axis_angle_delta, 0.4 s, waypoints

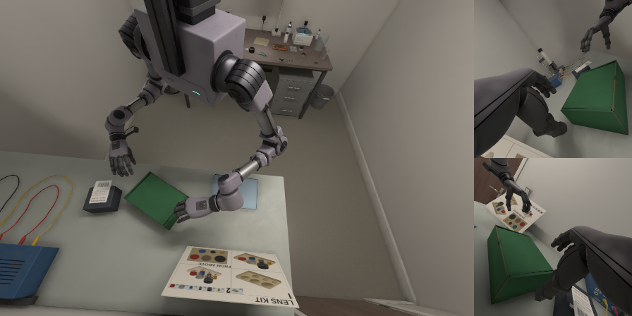R 373 -163 160, 30 45 -84, 55 64 54, 92, tips 15 -7 124, 25 100 126, 5 100 125, -16 101 122, -39 100 104. L 389 193 175, 32 -38 -87, -56 66 -50, 64, tips 15 -7 124, 24 -86 126, 5 -86 125, -14 -86 122, -36 -86 109. Base. Camera 468 428 938, -47 -22 -86, -52 85 7

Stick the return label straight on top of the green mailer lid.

right position: 1.9 -2.4 1.4; rotation: -0.98 -0.21 -0.08 4.0; gripper: 9.2; thumb: 0.0 0.0 0.0; index: 0.0 0.1 0.0; middle: 0.0 0.0 0.0; ring: 0.0 -0.1 0.0; little: 0.0 -0.1 0.1
left position: 0.0 0.0 0.0; rotation: 0.76 0.64 0.09 0.1; thumb: 0.0 0.0 0.0; index: 0.0 0.0 0.0; middle: 0.0 0.0 0.0; ring: 0.0 0.1 0.0; little: 0.0 0.0 0.0
base: 0.0 0.0 0.0
